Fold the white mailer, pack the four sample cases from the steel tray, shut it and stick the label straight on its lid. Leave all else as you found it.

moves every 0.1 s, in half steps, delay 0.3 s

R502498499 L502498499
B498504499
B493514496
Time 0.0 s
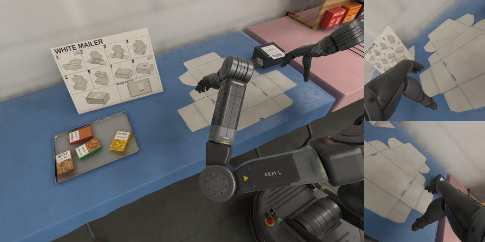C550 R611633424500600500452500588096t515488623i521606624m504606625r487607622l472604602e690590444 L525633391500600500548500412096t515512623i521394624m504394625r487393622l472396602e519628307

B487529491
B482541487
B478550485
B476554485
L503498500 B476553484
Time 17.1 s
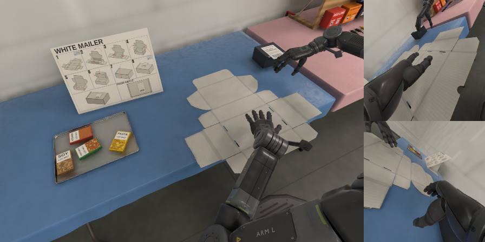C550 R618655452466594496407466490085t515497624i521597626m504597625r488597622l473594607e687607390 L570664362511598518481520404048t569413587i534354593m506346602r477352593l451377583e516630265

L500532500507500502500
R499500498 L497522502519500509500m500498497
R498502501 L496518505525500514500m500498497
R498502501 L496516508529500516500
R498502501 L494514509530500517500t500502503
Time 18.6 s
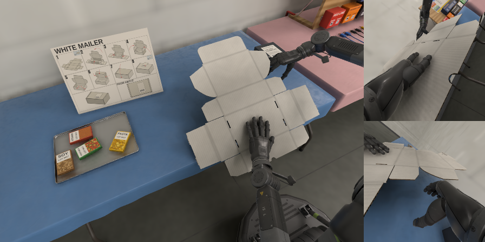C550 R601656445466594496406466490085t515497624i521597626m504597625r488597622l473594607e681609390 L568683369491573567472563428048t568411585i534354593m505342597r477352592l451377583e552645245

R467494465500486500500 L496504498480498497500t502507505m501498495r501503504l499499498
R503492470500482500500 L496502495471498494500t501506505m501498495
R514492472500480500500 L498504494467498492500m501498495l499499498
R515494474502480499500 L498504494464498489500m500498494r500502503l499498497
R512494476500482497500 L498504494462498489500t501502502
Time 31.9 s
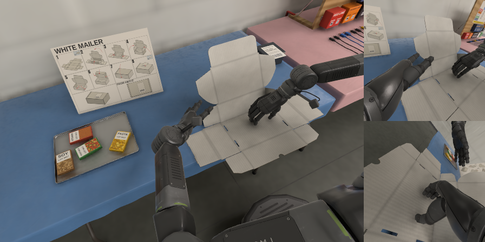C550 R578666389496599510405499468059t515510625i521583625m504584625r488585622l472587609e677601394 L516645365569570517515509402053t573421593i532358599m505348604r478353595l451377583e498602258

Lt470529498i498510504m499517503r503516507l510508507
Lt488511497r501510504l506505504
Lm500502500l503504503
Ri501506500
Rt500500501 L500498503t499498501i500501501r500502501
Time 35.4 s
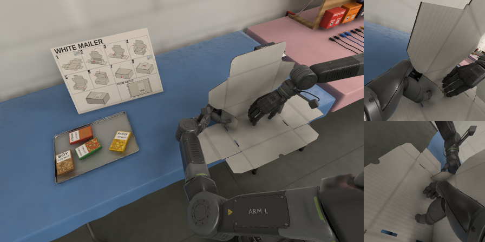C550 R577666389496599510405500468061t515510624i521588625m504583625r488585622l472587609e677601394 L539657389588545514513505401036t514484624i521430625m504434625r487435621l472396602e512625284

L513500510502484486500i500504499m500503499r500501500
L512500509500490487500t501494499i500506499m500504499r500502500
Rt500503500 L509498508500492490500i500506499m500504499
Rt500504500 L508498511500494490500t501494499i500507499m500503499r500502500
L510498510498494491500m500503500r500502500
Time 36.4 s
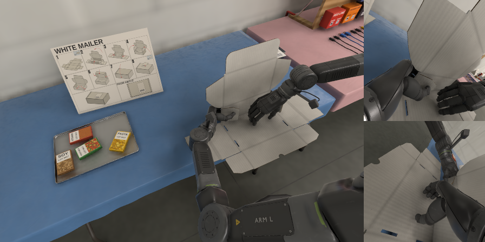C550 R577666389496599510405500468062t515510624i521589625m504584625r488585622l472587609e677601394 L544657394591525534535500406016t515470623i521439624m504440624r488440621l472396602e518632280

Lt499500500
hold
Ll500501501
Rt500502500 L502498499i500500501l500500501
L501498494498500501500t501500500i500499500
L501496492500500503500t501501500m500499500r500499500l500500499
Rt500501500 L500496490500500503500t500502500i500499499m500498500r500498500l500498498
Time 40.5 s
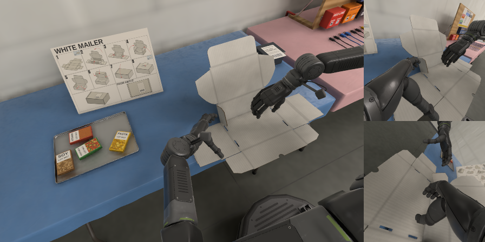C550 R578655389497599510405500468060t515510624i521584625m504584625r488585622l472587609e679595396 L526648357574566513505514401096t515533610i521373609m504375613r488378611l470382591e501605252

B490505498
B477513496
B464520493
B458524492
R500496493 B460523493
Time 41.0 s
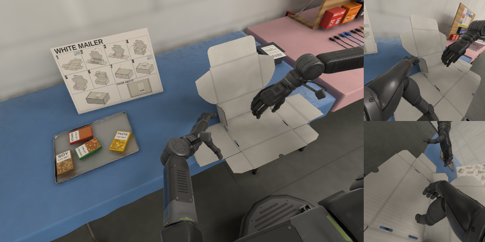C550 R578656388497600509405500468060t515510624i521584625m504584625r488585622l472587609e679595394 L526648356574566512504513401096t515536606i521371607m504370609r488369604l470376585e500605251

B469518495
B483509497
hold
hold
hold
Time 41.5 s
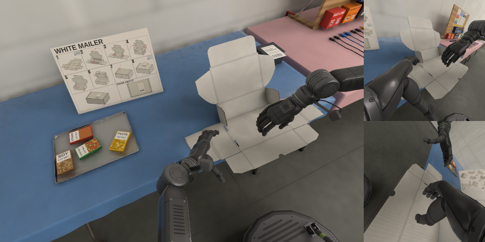C550 R578654365497599511405501470060t515510624i521584625m504584625r488585622l472587609e679596371 L525647334574566511502514401096t515536606i521371607m504370609r488369605l470376585e497604232

hold
hold
hold
hold
hold
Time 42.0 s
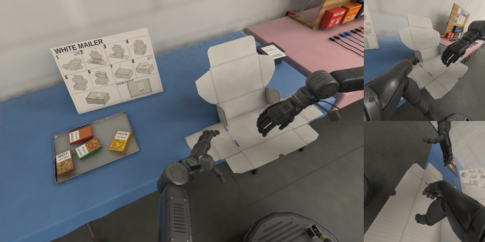C550 R579655366497599510404500470060t515510624i521584625m504584625r488585622l472587609e679596370 L526648336574566510502513401096t515536606i521371607m504370609r488369605l470376585e497605231

R496502518497500500500t500496500i500503500m500504500r500503500l501503500 L517512475506506508500
R488504534t500491500i500509500m500509500r500509500l501505499 L529526449512512516500
R484504542494502499500t500486500i500514500m500514500r500513500l501508498 L536534434514516522500
R485504543494502499500t500487500i500510500m500513500r500512500l500508497 L537534435514518522500
R486504545494502499500i500507500m500508500l499507497 L535534437514518522500
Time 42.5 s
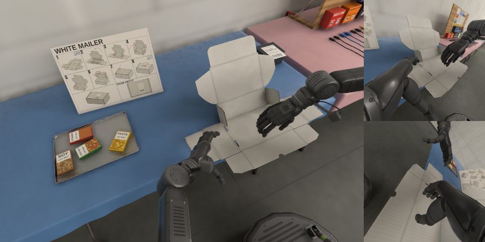C550 R578656367497600509404500470061t515509624i521585625m504585625r488586622l472588609e678596370 L527649333573568511500515401096t515536606i521371607m504370609r488369604l470376585e497604229

R485504543l499505498 L539536442515516521500
R485506543497500500500 L556544454518514524500e511498472
R485506543494502499500l500502499 L577554470521512529500
R484506546494502499500 L594562486524512532500
R486506542497502500500 L598564495525510531500
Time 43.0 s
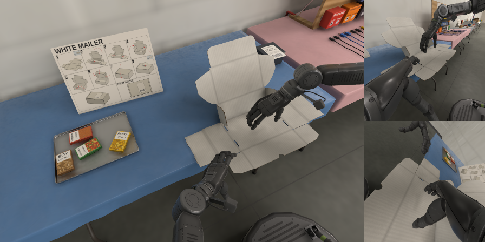C550 R573657378499600505404500472092t515493624i521600625m504600625r488600622l472598605e671597370 L535659317560580510482526405096t515536606i521371607m504370609r488369605l470376585e500600218

R491508532497500500500 L590558498523508528500
R494512519 L580552498521508525500
R497518512 L576548499522508523500e543562498
R499526508500502500500 L578552502523508525500
R501532502 L572552509519506523500
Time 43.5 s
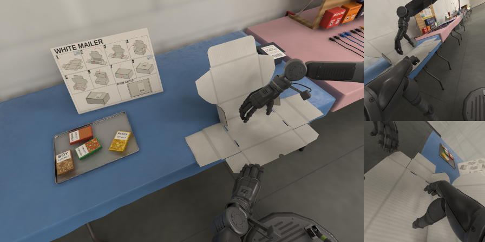C550 R569659388500600500404500472092t515493624i521600625m504600625r488600622l472600604e662599369 L557675314538590523465537414096t515536606i521371607m504370609r488369605l470376585e505609217

R502532499e491510494 L534534529511504514500
R503528500 L500516547
R501518502 L482508556
L485500551
L487470537
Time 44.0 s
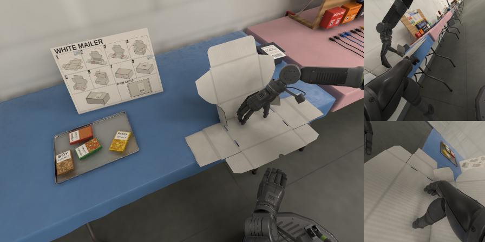C550 R569666390500600500404500473092t515493624i521600625m504600625r488600622l472600604e659602367 L573687317523591535452542423096t515536606i521371607m504370609r488369605l470376585e520627216

Rt500502501 L491440524
Rt501502501m500502502 L489426526500500503500
L487428529495502504500r497497498
L483428535494504505500
Rt502502500 L479434543492504509500r497498498l500499498
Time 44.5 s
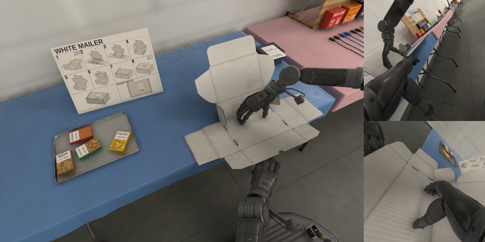C550 R568666390498600500404498473093t514492624i521600625m503599624r488600622l472600604e659602367 L570683327523591536452542423096t515536606i521371607m504370609r490371606l470376585e519629223

Rm501503501 L475440551490502517500r500500499l499497497
Rt503503501 L473452557490500527500r501501500
Rm501503501 L470460560489500536500l498494493
Rt503503501 L468470558489500538500l498493492
Rm502502501 L470482554490500540500l497494492
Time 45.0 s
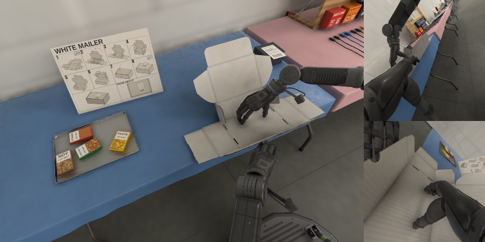C550 R568666390498600501404499473093t514492624i521600625m503599625r488600622l472600604e659602367 L565668335517594529447533422096t515536606i521371607m504370609r486368604l471381591e517630231

L474492549494500539500l498495492
L478504541499498536500l500499499
L482514536501496529500r496498500l500501501
L486524528497498517500
L488528521495498506500m500499500r495499500l500501501
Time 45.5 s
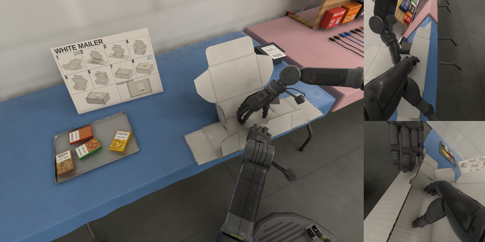C550 R568667391498600500404498473092t515494624i521600625m504601625r488600622l472600604e659602367 L556662348485597521439508421096t515536606i521371607m504370609r491371605l469374582e517633252

L485530521489496498500m499498500
L485530521484496495500r495499500l501500501
Rm502500500 L484528522480496493500m499499502r496500501
Rt502501500m502499500 L484526519478494494500m498499502
Rm502498500 L487526512480494497500m498500503r496502503
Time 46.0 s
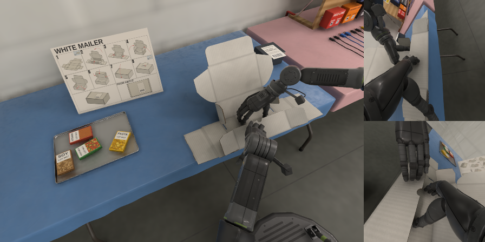C550 R568667390498600501404498474092t515494624i521600625m503602626r488600622l472600604e659602367 L553665354475594522438502421096t515536606i521371607m505370607r488368603l469375583e518634257

Rt504502501m502497501 Lr496504504
Lm497502504r496505504
Rt505502501m503496501 L494524505m497503505r496506505
Lm497503505r496507505
Rm503495501 Lm497503505r496508505
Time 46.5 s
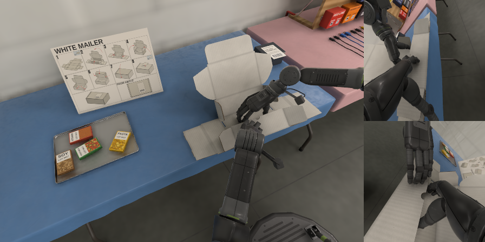C550 R568667390498600501404498473094t513493624i521600625m503603625r488600622l472600604e659602367 L552666357483597518437504422096t515536606i521371607m505367606r488365602l469375584e518633260

Rt505502501 Lm497503505r496508505
Rt506502501m502495502 Lr496508505
Rm502494502 Lm496503505
Rm501494502 Lr496507505
Rt505502500m501494501 Lr497507505
Rt502502500i500499500m500497500 Lr497507505
Rt500506501i500497501
Rt499508502i500497501 Lm496503504r498507505
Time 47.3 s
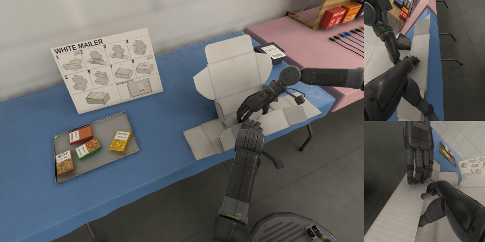C550 R568667390498600501404498473093t516493625i521600625m504602625r488600622l472600604e659602367 L553666357483597519437504422096t515536606i521371607m505369608r487368604l469375584e518633260

Rt500506502i500499501 Lr498508505
Rt500504501
L493524500484492509500t500496504i500504503m498506505r500508506l501503503
Rt500508501i500497500m501496501 L500512490493492518500t500491508i500509508m499510509r501511509l502507508
Rt500510502i500496500m501495501 L509494478500492520500t500488509i500511509m499513510r501512510l502509509
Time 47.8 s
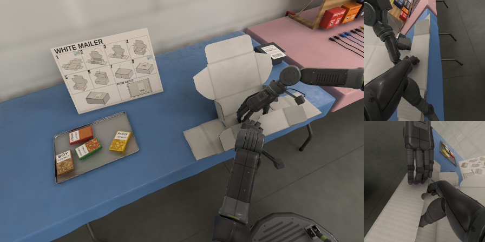C550 R568667390498600501404499473092t515494625i521598626m503603625r488600622l472600604e658602367 L553666357483597519437504423096t515536606i521371607m504369608r487368604l469375584e518633260

Rt500510502i500497500 L517472470502490509500t500490507i500512509m500515510r501513510l501508508
Rt500508501i500499500m500496501 L519450471501486494500t500493504i500513508m501515509r500513509l501509508
Rt500506501 L511432482499480488500t500496503i500512508m500512508r500513508l500509508
Rt500504501i500501500m500497501 L500424490495474484500t500497502i500511506m500512506r499513505l500510508
Rt500503501 L486428488491472474500t500497502i500511504m500513503r499513502l500509506
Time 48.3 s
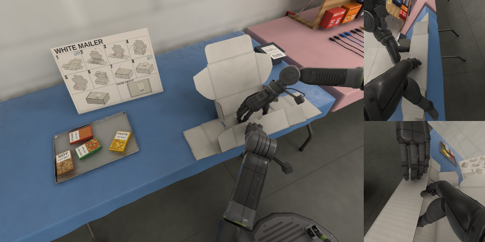C550 R568667390499600500404499473091t516494625i521597626m504602624r488600622l472600604e659602367 L555663354476594523439504421096t515525615i521382616m504381617r488379613l472384593e518634257

Ri500501500 L476438481484472465500t500495503i500512502m500513501r499511501l501510506e493494500
L464450472480472455500t500492504i500510501m500512500r500512500l501508504
Rt499504501 L458456466479472451500t500491504i500510500m500510500r500506500l500508504
Rt499505501i500499500 L454460464478474449500t500488503i500504500m500505500r500505500l500507503
Rt499506501m500497501 L458466464478474449500t500490502i500504500m500503500r500503500l500501501
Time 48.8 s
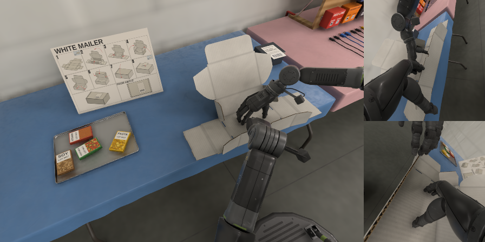C550 R568667390499600500404499473091t516494625i521598626m504602624r488600622l472600604e659602367 L554645349491599514459510409096t515518620i521401626m504400625r487400621l472398604e518633257

Rt499507501i500499500m500496501 L463476460480474450500t500491501r500503500l500503501
L470490455485474449500t500494500
Rt500506501m500497501 L479508451489474448500t500495500m500501500e529518421
Rt500504501i500501500 L485520446492474449500t500495500e547526413
Rt500503501m500498501 L490526446492472449500i500501500m500501500e557526413
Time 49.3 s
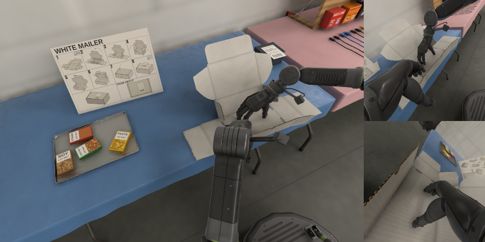C550 R568667390498600500404499473091t516494625i521597626m504602624r488600622l472600604e659602367 L545636338535594500486505401079t515503624i521410626m504410625r488409621l473407608e514631248

Ri500502500 L489528448492474452500t500499500i500499500e561520420
L491534457494476455500t500497500i500501500
Rt500505501i500500499m500497501 L494538472497480462500t500499500i500500499
Rt500508501i500497500m500496501 L497548492500486473500
Rt500509501 L498556511501490482500
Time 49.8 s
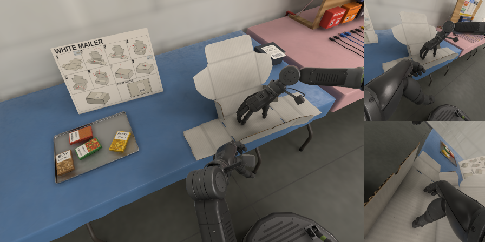C550 R568667390498600500404499473091t515494625i521598626m504602624r488600622l472600604e659602367 L542639324573568508512499401071t515497624i521411626m504411625r488410621l473411609e526636227

Rt500508501 L500560520501492484500i500500501
Rt500505501i500501500m500497501 L499552518502492486500i500500501
Rt500504501 L501530512
Rt500503501 L501510504
Rt500502501i500501500
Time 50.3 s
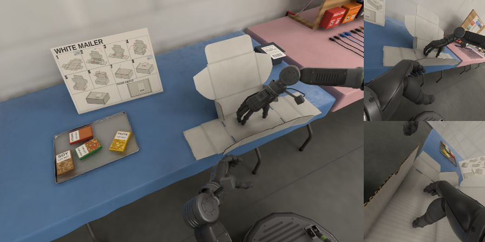C550 R568667390499600500404499473091t515494624i521597626m504602624r488600622l472600604e659602367 L541651323585549518524495403070t515496624i521411625m504411625r488410621l473411609e539641222

Ri500502500m500498501
hold
Rt500504501i500499500m500497501
Rt500508501i500497500m500496501 L501500504
Rt500510501i500496500
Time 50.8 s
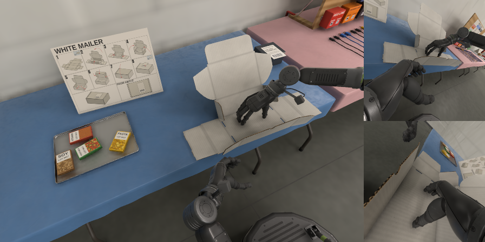C550 R568667390498600500404498473092t515494625i521598626m504602624r488600622l472600604e659602367 L541655324587545521526495403070t515496624i521411626m504411625r488410621l473411609e541642223

Rt500509501i500498500
Rt500507501m500497501 L500498503
Rt500505501i500501500
Ri500499500r500494500l500494503 Lt500501500i500499500m500498500r500499500l499496499
Rt500515502i500494501m500494501 L498484504498504504500t500507500i500493500m500493500r500493500l500493497
Rt501528502i500487501m500490501 L494460509499508508500t500512500i500487500m500487500r500488500l500491496
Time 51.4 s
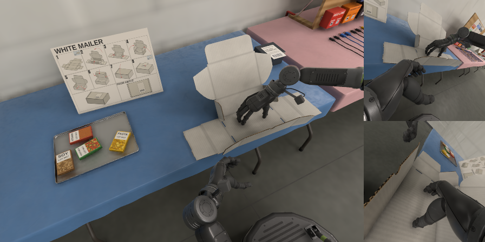C550 R568667390499600500404499473091t515494624i521597626m504602624r488600622l472600604e659602367 L541655324587546520526495403070t515496624i521411626m504411625r488410621l473411609e541642223

Rt501539500i499482501m500487501 L492446513498510514500t500513499i500487499m500487500l500490495
R504516499t501537499i499483501r500499500 L492444516498512514500r500493500
R510486500498504504500t502533497i500486500m500493500r500497500l500498501 L497444522499514518500r500496500
R520442503497510512500t502527495i500489499m500494500r500495500l500496501 L501444532501518524500l500499500
R528398507496516518500t499485499i501505499r500491500l500495502 L503444538504520529500
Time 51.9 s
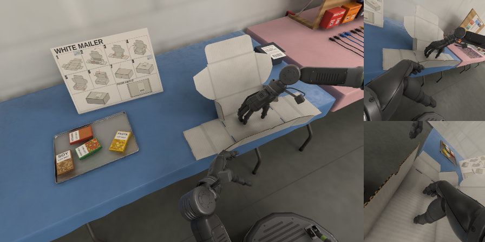C550 R569666390500600500404500473068t515507626i521587627m504592625r488594622l472594607e659602367 L540647326584552515520495402096t515508624i521397625m504397626r488398622l473400604e535640225

R533382508497518520500t498480501i500505499m500493500r500490500l500491501e580458518 L507444537505520531500l500499500e450478564
R535402507493520518500t499476501i500510499m500501500r500498500l500498501e572464509 L506456548504520529500
R522444503t500486500i500507500m500504500r500503500l500502500 L503478538503514518500
R508484501i500506500l500505499
R500500497t500496500
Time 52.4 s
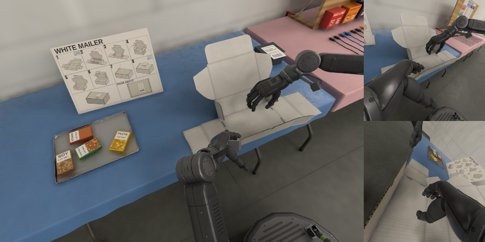C550 R574647392488599499402488485051t515516625i521581626m504583625r488584622l472586610e672596370 L539634334571570503505500400096t515510623i521396625m504396625r487395622l473398603e520635237

hold
R502498496500502500500
hold
R503498500
R504496499 L502496503
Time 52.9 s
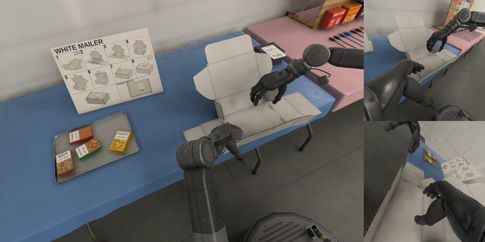C550 R575643392486599497402486488067t515506624i521588626m504588625r488588622l473589609e677594371 L539633338568574500500500400096t515510623i521396625m504396625r487395622l473398604e517633244

R516478501496508505500 L503492528502510509500
R533458508490518510500 L506486558503520518500
R557452517478532514500 L507480590505528524500
R573458521470542517500 L506480610506532528500
R583466521466548518500 L508482616507534532500
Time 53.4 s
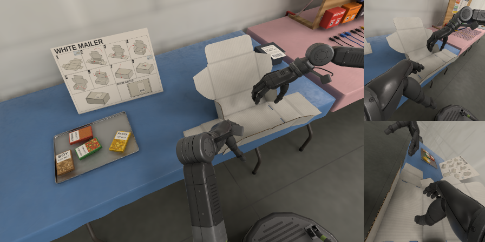C550 R577640392484599496402483493067t515506624i521588626m504588625r488588622l473589609e679593371 L539633341565576498495501400096t515510623i521396625m504396625r487395622l473398604e516632247

R583468521463548517500e590490471 L512486608508536534500
R575478534465546516500 L529500583515540534500
R565496551466544515500 L550516558522542533500
R552518574467542512500 L561526542524544532500
R542532591469540508500 L561526539524544532500
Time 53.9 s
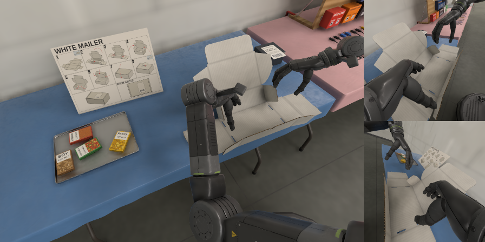C550 R595630398465591479411474537068t515506624i521588626m504588625r488588622l473589609e701591366 L540629369540590485465500406096t515510623i521396625m504396625r487395622l473398604e513621281

R536544600468540507500 L562528541524544532500
R535546598469540508500 L560532538524542529500
R528548581471534514500 L550550528517538520500
R521554562472530523500 L537572517509534508500
R509566533474522532500 L527586513502530503500
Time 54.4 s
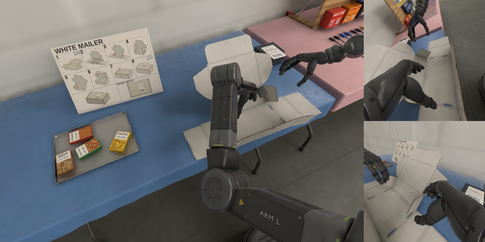C550 R607637420447579469434484574068t515506624i521588626m504588625r488588622l473589609e705595363 L554637381507600495430501428096t515510623i521396625m504396625r487395622l473398604e521617296

R500572513477518539500e453574480 L524590509500526500500
R482564496482514536500e452566478 L520580507502520499500
R467548489485512531500 L515568504502516499500
R450528482491508524500 L506550501
R443520477491506519500 L502542499
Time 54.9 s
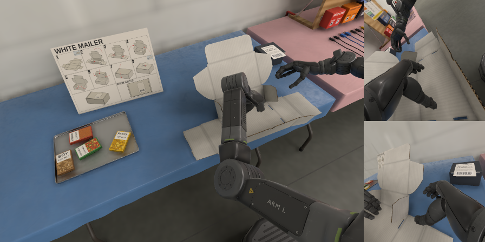C550 R609652431423554466455491589068t515506624i521588626m504588625r488588622l473589609e694609361 L562657387500600499413499451096t515510623i521396625m504396625r487395622l473398604e529619302

R458508484496504511500 L499524498
L498514497
hold
hold
Lm499499501
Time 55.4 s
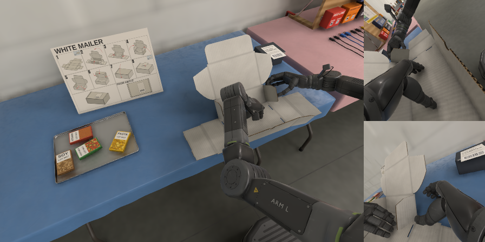C550 R598658427413537467461491592068t515506624i521588626m504588625r488588622l473589609e683620356 L564667388501600501411501455096t515510623i521396625m505396625r487395622l473398604e534621303

L499512496
R497498500
R497498500 Lm498498501
hold
hold
R482498496498500501500t500505500i500496500m500495500r500496500l500497500
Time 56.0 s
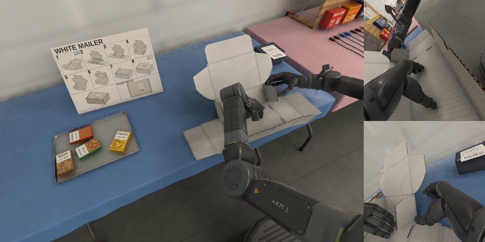C550 R598658428413537467462491592068t515506624i521588626m504588625r488588622l473589609e683620356 L564667388501600502411502455096t515511623i521396625m505396625r487395622l473398604e534621303

R464500492497500502500l500497500 Lt500499500m497497502
R453500490495500504500t500505500i500496500m500495500r500496500l500498500
R454502489495500504500t500504500i500496500m500495500r500495500l499501499
R463500483495500504500t500504500i500496500m500495500r500495500l499503498
R471498477495500504500t500504500i500495500m500495500r500495500l499503498
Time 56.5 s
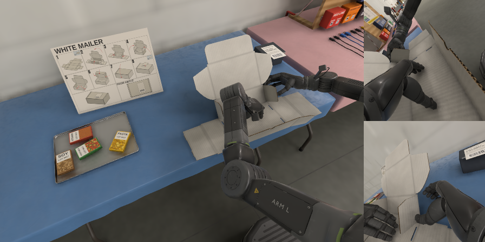C550 R593658427413536467462492592060t515510624i521585626m504584625r488585622l473583611e680620356 L564667388502600502411502455096t515511623i521396625m505397625r487395622l473398604e534621303

R477498475495500504500t500504500i500495500m500495500r500495500l499508498 Lm497497500
R477496472495500504500t500504500i500495500m500495500r500495500 Lt500499500
R478498474496500505500t500504500i500495500m500495500r500495500 Lt500498500m497496500
R482496479498500507500t500498500i501494500m500495500r500494500 Lt501496500
R486496481i501494500m500494500r500494500 Lt501496501
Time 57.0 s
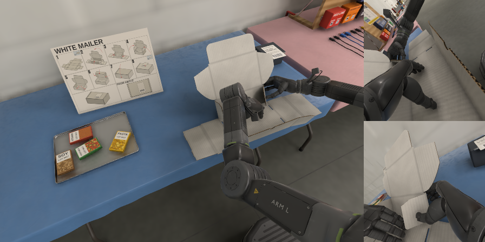C550 R585658422412531465462495592048t515515624i521578626m504576626r488578622l473586610e677623355 L564667388502600502410503456096t515511623i521396625m504397626r487395622l473398604e534622303

R491496484501500504500i500494500m500494500r500494500 Lm497496500
R492496486502500506500i500494500m500494500r500494500 Lt500496501
R491496484502498506500i500499500m500494500r500494500 Lt500502500i500501500m498498500
R492496486501498504500m500494500r500494500 Lt500492503i500505502m500502501
R494496489m500494500r500494500 Lt500488504i500507502m500504501
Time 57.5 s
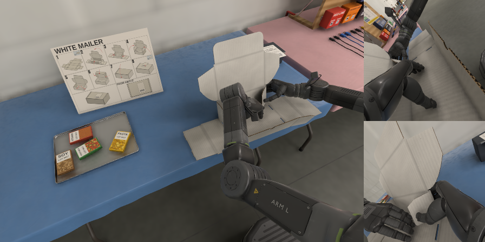C550 R581657417410527465462495592041t514513624i521571626m504568626r488569622l472590609e678626352 L564667387502600502410502456096t515509623i521396625m504396625r487395622l473398604e534621303

R497496492t501506500i500495499m500499499 Lt500491502i500503501m500503501
R497498492t502519498i500489498m500496498 Lt500496501i500499500m499502501
Rt503531493i499484495m501493496l500499500 Lt500499500
R496498495t503531491i499483494m501490496 Lt499500500i500498499m499501500
Rt501518494i499486495m501491496l500499500
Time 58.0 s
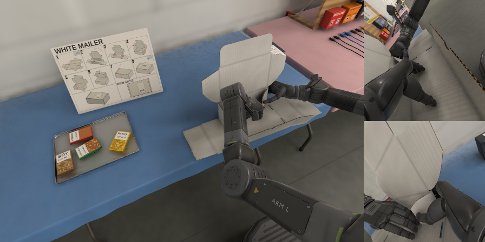C550 R580657414410525464461493592035t515515624i521568625m504563626r488560622l472590609e679627350 L564667388501600502411502455093t516506625i521401626m505396625r487395622l473398604e534621303

Rt500513496i500485496m500488497r500494500l500498501 Lt500501500i500498499m499500501
Rt499506499i500489498m500490498 Li500496499
R500500497t499506499m500490498r500493499l500499500 Lt500501500
R500504497t500511496i499489496m501490496l500501500
R498506497t500515494i499488495m501490495
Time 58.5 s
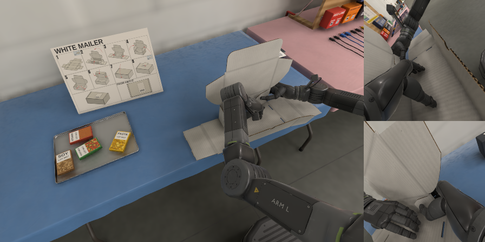C550 R580656413410524464461493592004t516536621i521556623m504555624r488557622l472588610e679628350 L564667388501600501411502455094t515508624i521401626m505397624r487395622l473398604e534621303

R498506497500500500500t501519492i499487494m501490494r500496498l500503499
hold
Rt500522491i499485494m500487494
hold
L496510495
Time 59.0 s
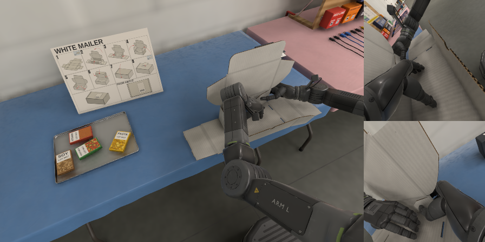C550 R580656413410524464462493592004t516535622i521554624m505553624r488552621l472587610e678628350 L564667388501600502411502455096t515508624i521397625m504397625r487395622l473398604e534621303

L496502495t500501500
R498502497 L498494494
L506492481497502502500
R498500497 L514490465
L522494452500504500500t500502500i500499500
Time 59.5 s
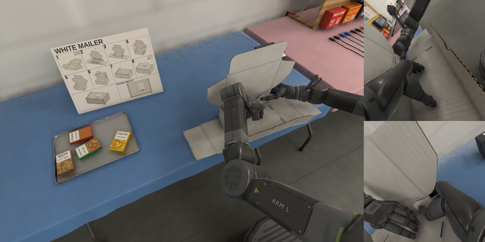C550 R580657414410524464462493592004t517534622i524553624m506552625r487552621l472586610e678628350 L564667388501600501411501455096t515508624i521397625m504396625r487395622l473398604e534621303

R498498494 L526498444500504500500
Rt498523491r501497499 L528500440500506500500
Rt498520492i496488494 L526500444
R501498494500498500500t497514495i496491496m498490495r501498499 L521500457
R500498490500496500500t497516495i496490496 L515500474500496500500
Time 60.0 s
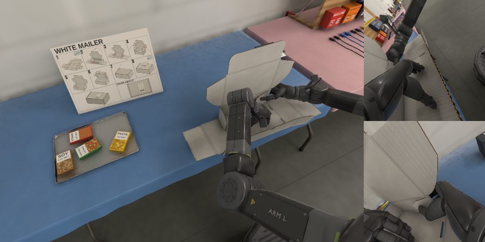C550 R579657413410524464461493592004t517534622i524553624m506552625r488551621l472587610e679628350 L569666377500600500409500458096t515511623i521397625m504396626r487395622l473398604e531626296

R500498487500494500500t498519493i498488495m499489494r500498499 L511498482498494501500
R501500484500494500500t499522491i499487494m502490495 L511498482499494498500
R502502486500494500500t500524490i499485493 L511498482499494498500
R500502487500494500500t499526490i498483493m503488494 L508496484500494500500
R500502490m500487494 L501478502500494500500
